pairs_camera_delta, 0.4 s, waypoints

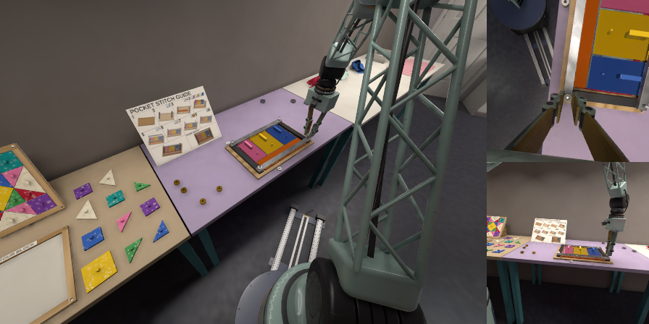R 371 -167 993, 0 67 74, -62 -58 53, 20. Base. Head -13 48. Camera 705, 0 -67 -74

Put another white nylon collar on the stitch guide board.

position x=+0 y=+12 z=+13 rotation rx=+0.1 ry=+0.0 rz=+0.0 grip=-20 | base forward=+0 left=+0 turn_left=+0.0
